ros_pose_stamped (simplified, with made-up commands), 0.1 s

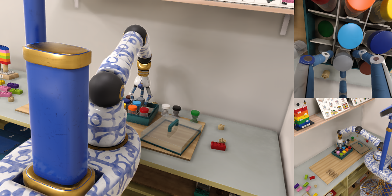R 659 111 69, -1 0 -100, 25 97 0, 56, tips 0 -36 146, 31 18 146, -32 18 146. Base. Camera -629 -380 625, 88 31 -36, 37 -93 10
pose: {position: {x: 0.6590, y: 0.1115, z: 0.0692}, orientation: {x: -0.126, y: -0.992, z: 0.000, w: 0.003}}
gripper: {position: 0.0557}
thumb: {thumb_x: 0.0000, thumb_y: -0.0356, thumb_z: 0.1461}
index: {index_x: 0.0307, index_y: 0.0176, index_z: 0.1460}
middle: {middle_x: -0.0317, middle_y: 0.0184, middle_z: 0.1455}
base: {forward: 0.0000, left: 0.0000, turn_left: 0.000}

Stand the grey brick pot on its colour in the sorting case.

pose: {position: {x: 0.6591, y: 0.1116, z: 0.0859}, orientation: {x: -0.126, y: -0.992, z: 0.000, w: 0.003}}
gripper: {position: 0.0586}
thumb: {thumb_x: 0.0000, thumb_y: -0.0351, thumb_z: 0.1460}
index: {index_x: 0.0311, index_y: 0.0179, index_z: 0.1460}
middle: {middle_x: -0.0337, middle_y: 0.0194, middle_z: 0.1465}
